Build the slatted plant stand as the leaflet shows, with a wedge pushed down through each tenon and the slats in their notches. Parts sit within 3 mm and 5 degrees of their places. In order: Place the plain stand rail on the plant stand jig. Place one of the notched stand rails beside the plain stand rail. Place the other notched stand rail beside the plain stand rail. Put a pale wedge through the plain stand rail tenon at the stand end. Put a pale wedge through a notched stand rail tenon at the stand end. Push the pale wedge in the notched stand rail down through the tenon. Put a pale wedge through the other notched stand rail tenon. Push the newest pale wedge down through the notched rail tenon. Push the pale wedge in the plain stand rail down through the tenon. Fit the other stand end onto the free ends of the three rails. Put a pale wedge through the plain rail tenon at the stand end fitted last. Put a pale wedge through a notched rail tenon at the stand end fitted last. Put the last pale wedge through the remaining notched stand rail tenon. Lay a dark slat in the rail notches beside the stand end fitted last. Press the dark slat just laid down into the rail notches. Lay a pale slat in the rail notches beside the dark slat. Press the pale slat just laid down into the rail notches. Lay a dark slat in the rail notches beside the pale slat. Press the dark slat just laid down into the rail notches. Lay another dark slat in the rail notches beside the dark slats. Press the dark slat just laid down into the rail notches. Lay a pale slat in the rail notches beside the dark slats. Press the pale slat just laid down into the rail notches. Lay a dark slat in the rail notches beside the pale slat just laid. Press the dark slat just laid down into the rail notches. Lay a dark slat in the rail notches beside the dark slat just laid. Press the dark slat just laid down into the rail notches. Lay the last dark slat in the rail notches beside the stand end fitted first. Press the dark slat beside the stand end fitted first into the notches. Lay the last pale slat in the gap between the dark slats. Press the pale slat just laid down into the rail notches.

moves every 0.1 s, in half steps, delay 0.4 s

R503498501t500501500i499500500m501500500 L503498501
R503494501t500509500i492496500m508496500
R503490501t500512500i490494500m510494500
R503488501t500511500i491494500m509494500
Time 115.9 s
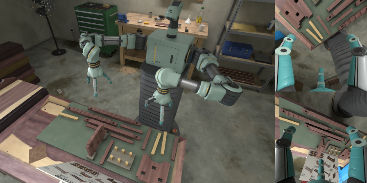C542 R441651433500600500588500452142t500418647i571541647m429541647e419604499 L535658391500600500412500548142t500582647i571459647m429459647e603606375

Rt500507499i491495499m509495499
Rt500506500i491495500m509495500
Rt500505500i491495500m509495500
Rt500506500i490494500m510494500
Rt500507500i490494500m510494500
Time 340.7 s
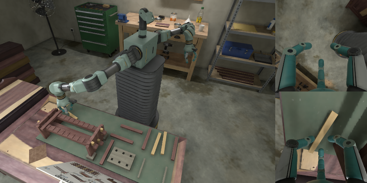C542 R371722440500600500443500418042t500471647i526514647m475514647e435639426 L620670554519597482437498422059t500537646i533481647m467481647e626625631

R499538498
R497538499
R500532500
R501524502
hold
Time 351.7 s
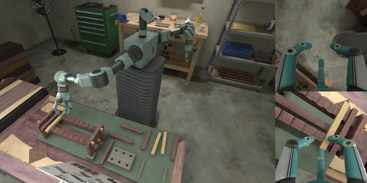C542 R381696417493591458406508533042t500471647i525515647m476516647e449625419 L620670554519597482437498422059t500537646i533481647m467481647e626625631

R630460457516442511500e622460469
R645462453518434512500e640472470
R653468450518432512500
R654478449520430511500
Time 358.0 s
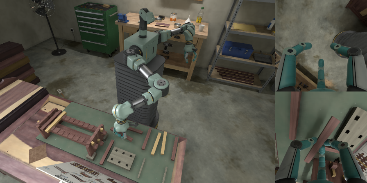C542 R480711386498600499442498419017t500479647i510510644m489510644e539639424 L621670554519597482437498422059t500537646i533481647m467481647e626625631

R417426510498554505500
R392444512498546505500
R367466514499536503500
R348484517499528503500
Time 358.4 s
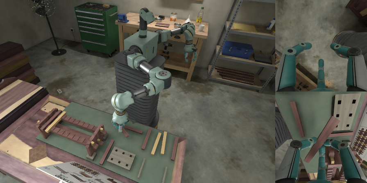C542 R476693387493600499415493447017t500479647i510509644m489510644e538626425 L621670554519597482437498422059t500537646i533481647m467481647e626625631

R336494518499524503500
R330498521499522503500t500513495i496492497m503493498
R329498522499522503500
R327498522499522503500
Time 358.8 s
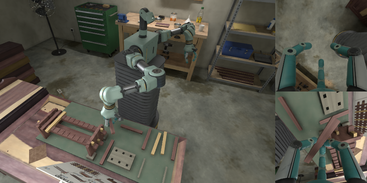C542 R456686389491600500405492468016t500479647i509510644m491510643e524622418 L621670554519597482437498422059t500537646i533481647m467481647e626625631

R329500522497528503500
R329504522498534505500
R330510521496546506500
R332514520497554508500
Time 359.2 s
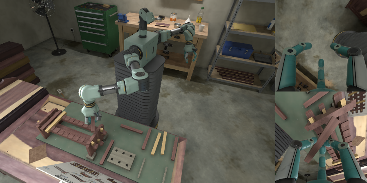C542 R428686392490599501402490481016t500479647i509510644m491510644e500623411 L620670554519597482437498422059t500537646i533481647m467481647e626625631

R343516520496560506500
R360518519496556506500
R395528515496544506500
R432536510498530505500
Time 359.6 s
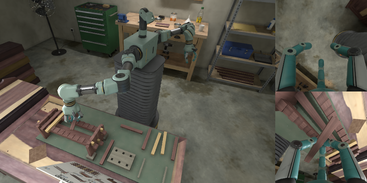C542 R400688395488599503401488504016t500479647i509510644m491510644e474625411 L620670554519597482437498422059t500537646i533481647m467481647e626625631

R467536503497516503500
R487528501
R496516502
hold
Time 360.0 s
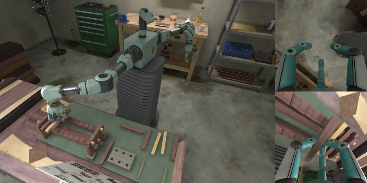C542 R380692397486599505406485531016t500479647i509510644m491510644e454630416 L620670554519597482437498422059t500537646i533481647m467481647e626625631

R499500503i497491497m502492497
hold
hold
hold
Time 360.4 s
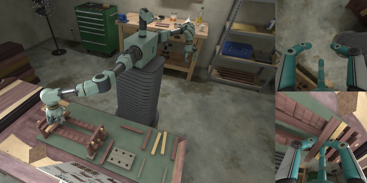C542 R378697397486599505407485534016t500479647i509510644m491510644e452631416 L621670554519597482437498422059t500537646i533481647m467481647e626625631

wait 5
R502502504502500499500
R502508504506500499500
R503512503
R502512504
R503508501
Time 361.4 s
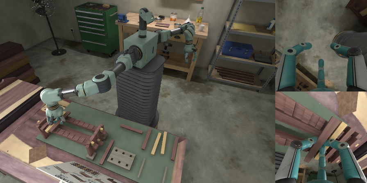C542 R378697397486599505407485534016t500479648i509510644m491510643e452631416 L620670554519597482437498422059t500537646i533481647m467481647e626625631

R503504501t500510496i497495498m502495498
Rt500503499i499498500m501498500
Rt500499500i501500500m499500500
R501498502t500498500i502501500m498501500
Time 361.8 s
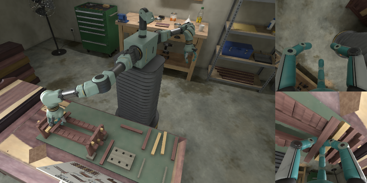C542 R379699397486599508407484534016t500479648i509510644m491510643e452632416 L620670554519597482437498422059t500537646i533481647m467481647e626625631

Rt500497500i503501500m497501500
Rt500496499i504502500m496502500
Rt500496499i511502501m490503501
Ri512502502m488502502
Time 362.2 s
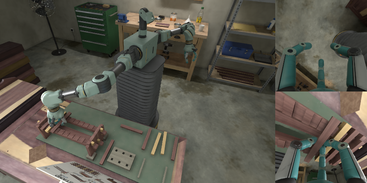C542 R379699397486599508407484534018t500477648i509511644m490511644e452632416 L620670554519597482437498422059t500537646i533481647m467481647e626625631

Ri509501502m492501502
Rt500501500
Rt500501500m499499501
Ri501499501
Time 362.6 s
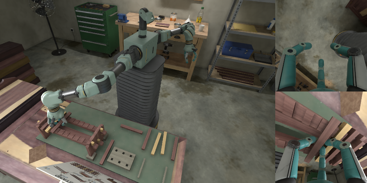C542 R379700397486599508407484534030t500473647i516513645m483513644e453632416 L620670554519597482437498422059t500537646i533481647m467481647e626625631

R499494503
R502480504i500499500
R507466506496500500500t500498500i502501500m498501501
R515462520486498497500
